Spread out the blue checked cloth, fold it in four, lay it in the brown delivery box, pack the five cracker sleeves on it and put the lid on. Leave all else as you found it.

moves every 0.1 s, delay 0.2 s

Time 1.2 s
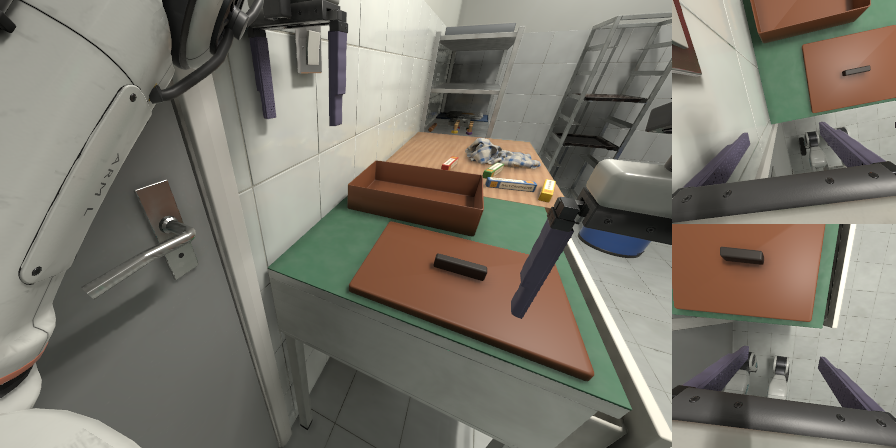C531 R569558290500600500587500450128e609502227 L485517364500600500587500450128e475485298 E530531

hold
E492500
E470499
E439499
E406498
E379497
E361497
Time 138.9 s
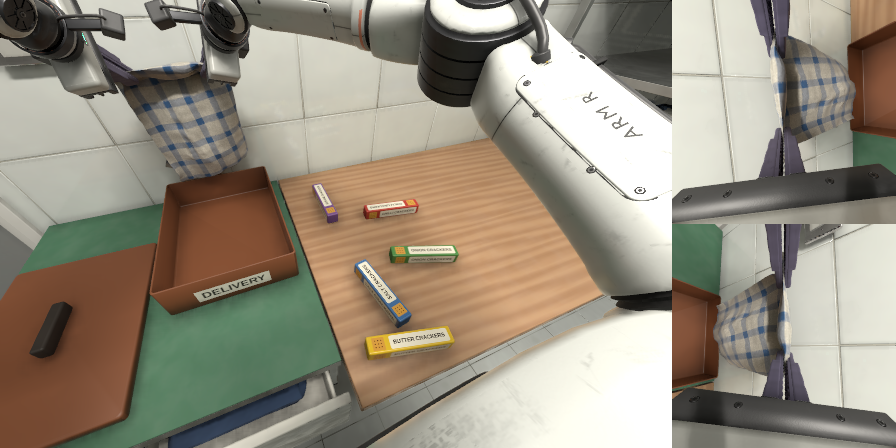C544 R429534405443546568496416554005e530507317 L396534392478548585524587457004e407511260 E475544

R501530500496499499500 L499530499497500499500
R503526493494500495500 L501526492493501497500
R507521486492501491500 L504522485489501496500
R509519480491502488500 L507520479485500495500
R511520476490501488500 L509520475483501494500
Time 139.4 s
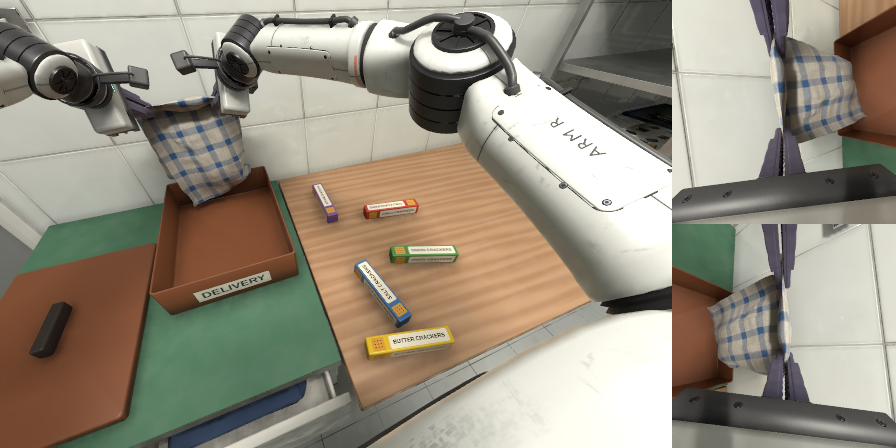C544 R429550406442550564494419558005e530515320 L396549393479550584525586455004e405518261 E475544

R511524474488501488500 L511523473483501494500
R512528472487501488500 L511528471483501493500
R512533470486500489500e494501499 L512533469482501493500
R512536468485499490500e495504500 L513536467482502493500
R513536467484499490500e495508500 L514537467482502494500
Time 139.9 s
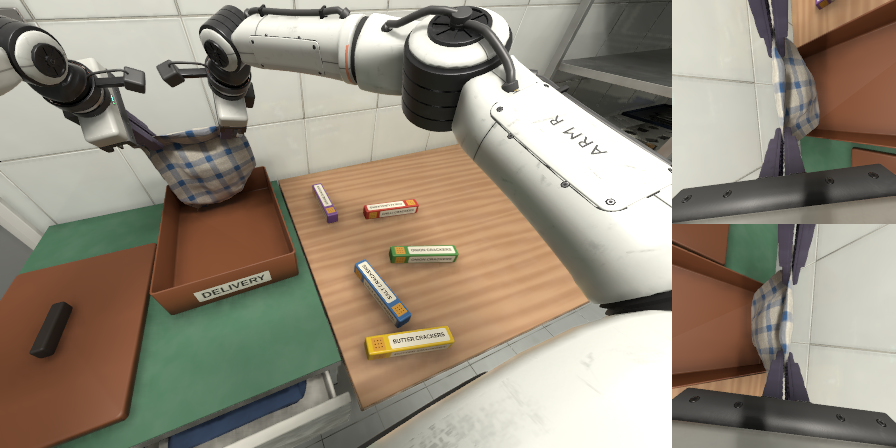C544 R435564391459576550477438575005e528514319 L402564378489577563533563430004e404519261 E475544

R513537467484499490500e494510500 L513537466483501494500
R514537467485499490500 L514536466483501493500
R514536466485499491500 L514536466484501493500e499509502
R514536465485499492500 L514535466485501494500e498509501
R514535466486499493500 L514535465485501495500e497513500
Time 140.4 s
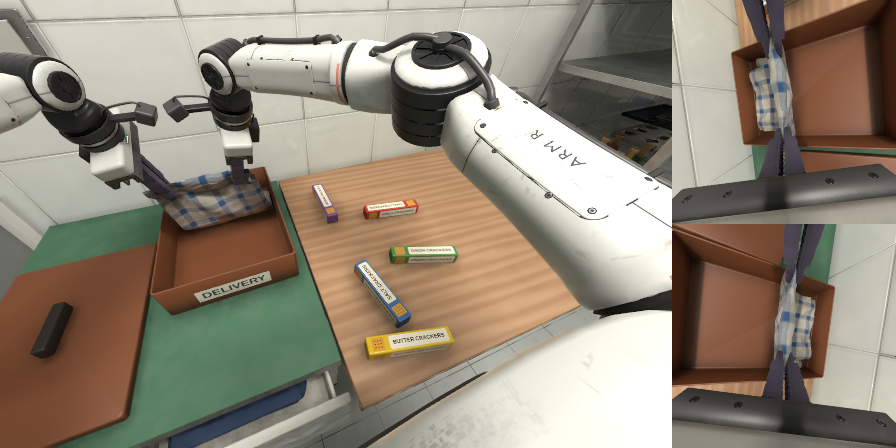C544 R442585373474593525467467588004e526518319 L409585360501593536537533413004e402523260 E475544

R514534466487499494500 L513534465486501495500e496514500
R513533467488500495500 L513533467488501495500e495512499
R513531469490500496500 L513531469489501495500
R511528472493499497500 L511528472492501497500
R510525476495499498500 L510524475496501498500
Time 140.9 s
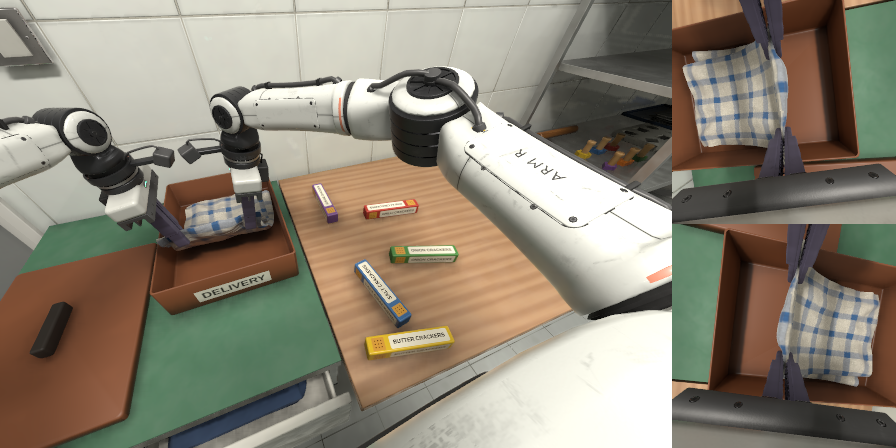C544 R450604354485599501464494593004e527526321 L417604341510599511538507408004e400529259 E475544

R508520480 L508521479498500499500
R507517483e509500503 L506517484
R505512488 L505512488
R503507493500500500524 L503508493499500500524
R501504497 L501504497
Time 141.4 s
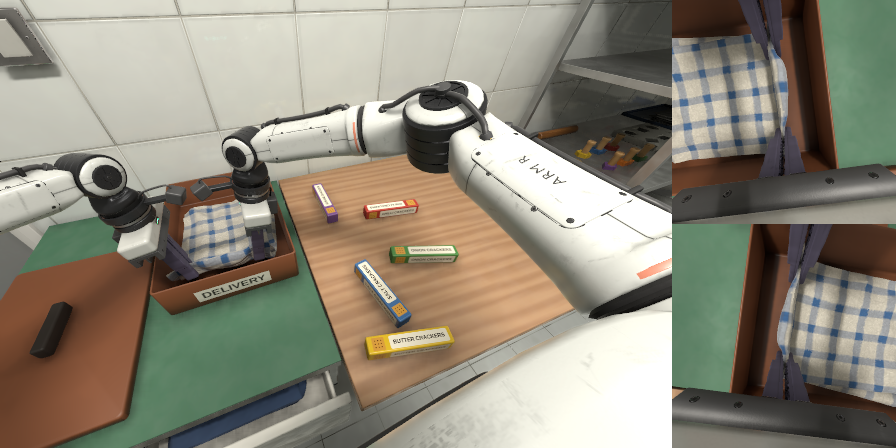C544 R454616342487599495462500593004e532530323 L421616329513599505537500407004e394535254 E475544

hold
R500500500
hold
hold
hold
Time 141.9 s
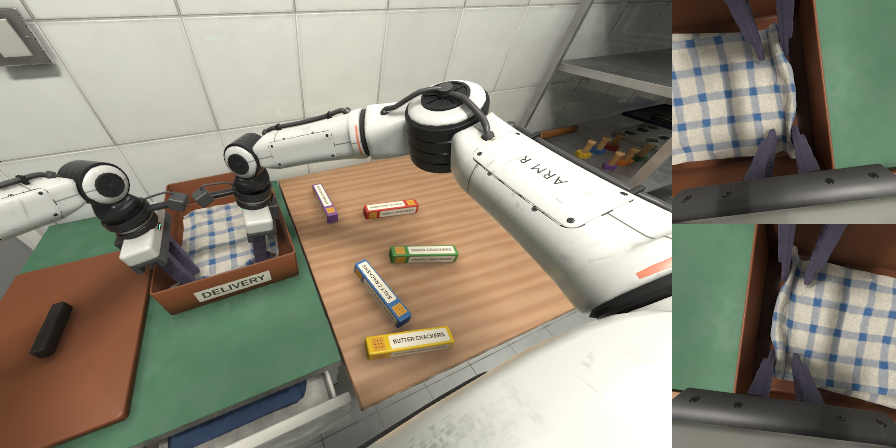C544 R455617341487599495462500593028e533530324 L422617328513599505537500407028e393535254 E475544

hold
R502498495 L502497495
R504495491 L504494491
R503490493 L502490493
R501486498 L500486498e498490497
R500477500 L500477500e499487498
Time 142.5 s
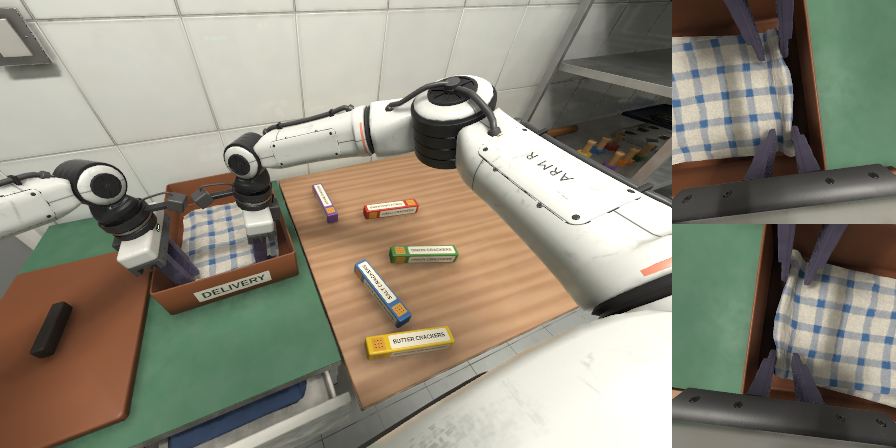C544 R456615339487599495462499593028e535529324 L423615326513599505537500407028e392535252 E475544

R501467500499500500503 L500468500500500500503e499483497
R504462502 L499463497e498480495
R509465505500501500514 L496463494500500500513
R519473512 L491469490
R528482517499501501530 L487478485499499501523
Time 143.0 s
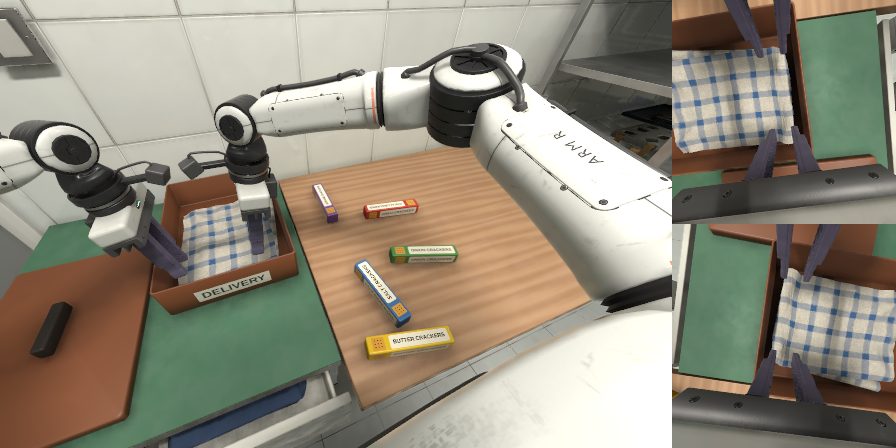C544 R457600339487599495463500593028e537521324 L422599325513599505537500407028e391527250 E475544

R536489522499502501500e534493503 L484484480498499502500
R541494525499502501509e536495502 L483488477499500502508
R543497526499502502500 L481491475499499502500
R543500526499502502503 L481493475
R543502526499502501500 L481493476498499502500
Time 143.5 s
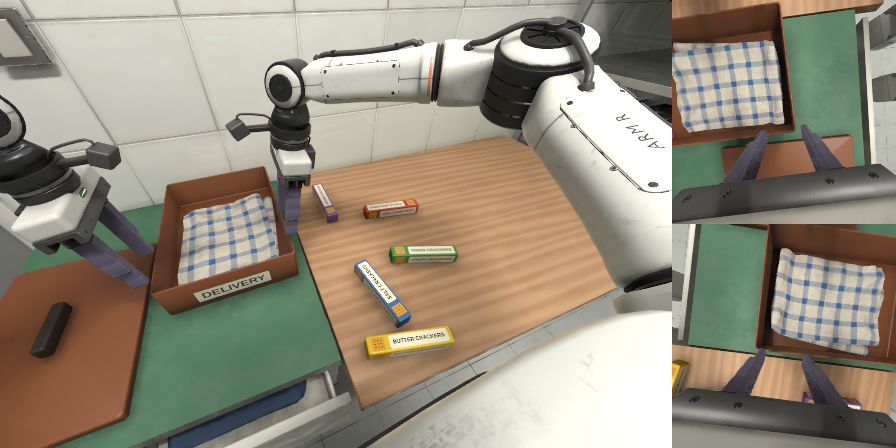C544 R475592351484599495466499594067e553517325 L414589314510599505538501408063e385521241 E475544

R543503527500502501500e529504498 L481494477
R543503527500502501500e526503497 L481495476499500502500
R542504526500502501500e524507497 L481496476499499502503
R542505526499502501500e522508496 L481496476498499502500
R543504526499502501500e519507496 L481496476498499502500
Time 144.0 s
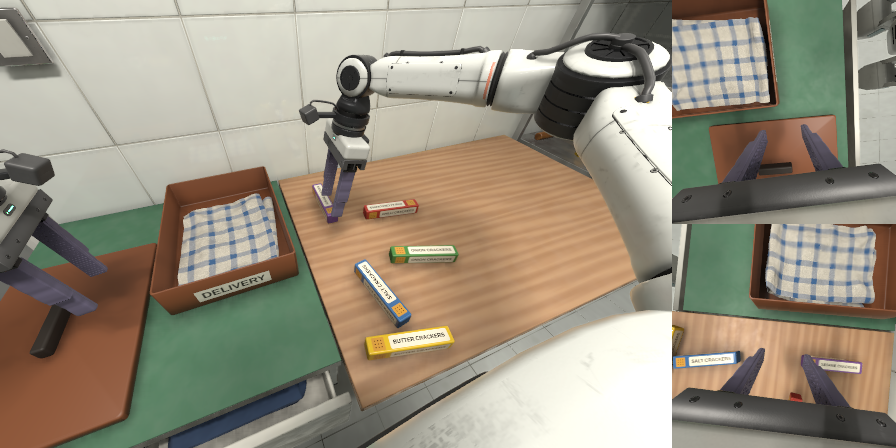C544 R499593366481598494469500595070e571520325 L404585301506600503540501408063e378520228 E475544

R543505526500502501500e517507496 L481495476499499502500
R542506526500502502500e513506497 L481495476499499502500
R542507526500502502500 L481494476
R542508526500502501500 L482494476499500502500
R538507524500502501500 L483494479499500502500e498497481
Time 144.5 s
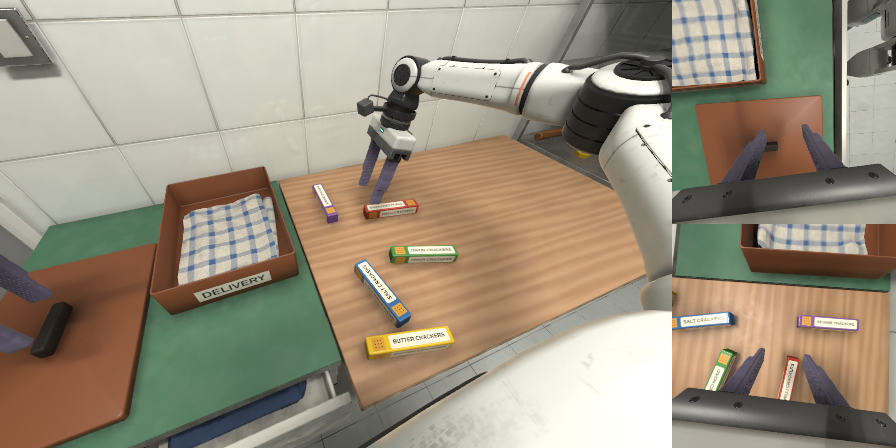C544 R523596380477597494473500596070e581524323 L393583288503600502542500409066e374520215 E475544

R533506520500502501500 L485494482499499502500e499497484
R524505515 L490496486499499501500
R515504509500501500500 L494498491
R506502505 L496499496
hold
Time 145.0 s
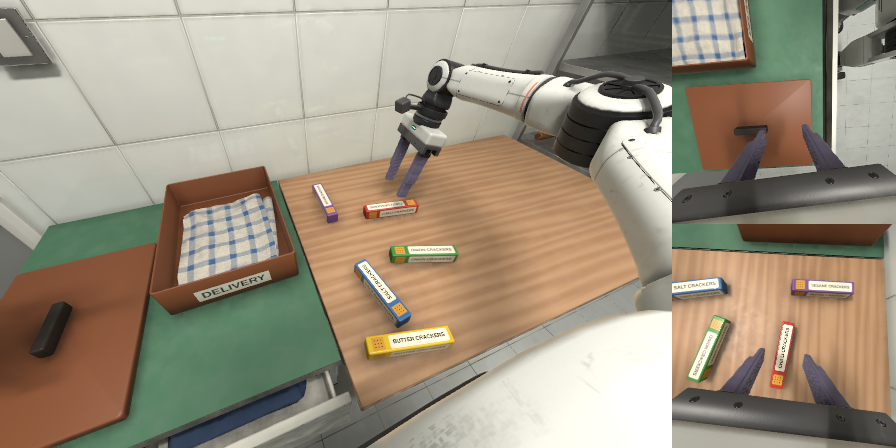C544 R541599391474596494476500597070e582529324 L385580277500600501543500409066e372520204 E475544

hold
hold
R500504500500501499497
R499509499500501500493
R497517498500502500500
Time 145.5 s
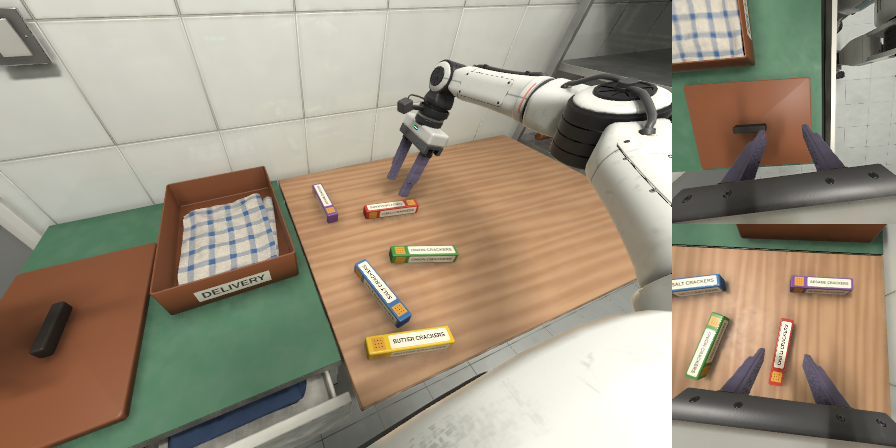C544 R542599392475597494477500597070e581529324 L385580277500600500543500409066e372520203 E475544

R497523499500503500490
R497527499
R497528499500501500500
R498524499e498507501
R499519500
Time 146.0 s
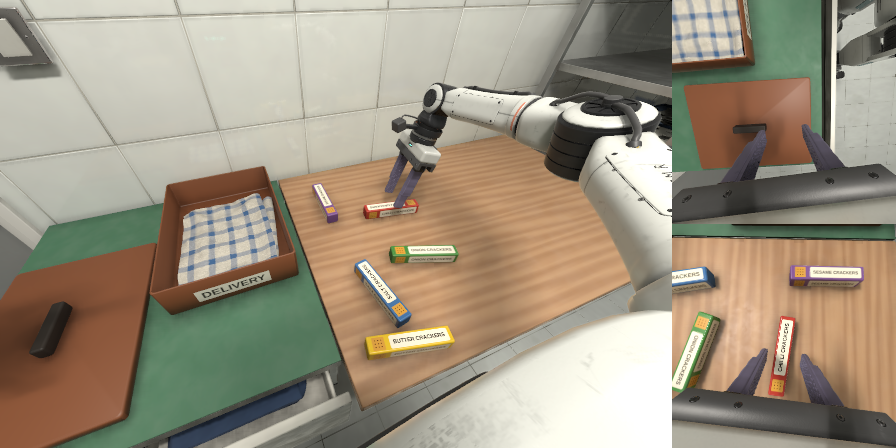C544 R541611391475597495480500598060e581534324 L385580277500600500543500409066e372520203 E475544

R500513501
R500509500
hold
hold
hold
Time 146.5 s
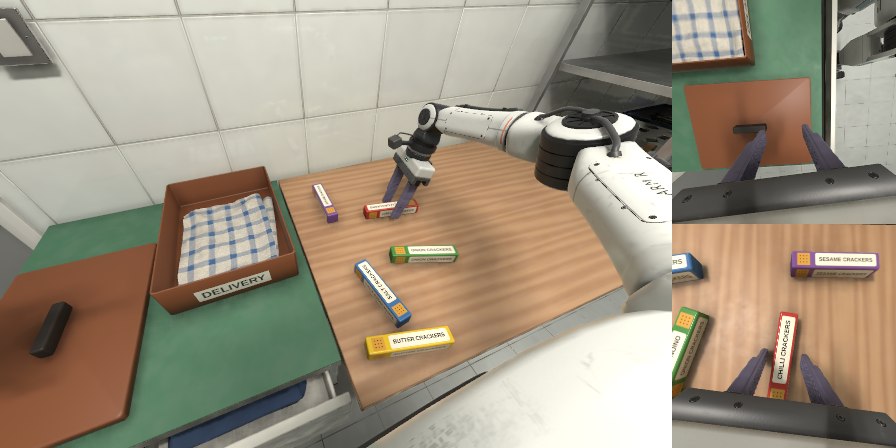C544 R540619391475597495480500598060e580538324 L385580277500600500542500409066e372520203 E475544

R500500500500501500469
hold
hold
hold
hold
R500500501500500500496
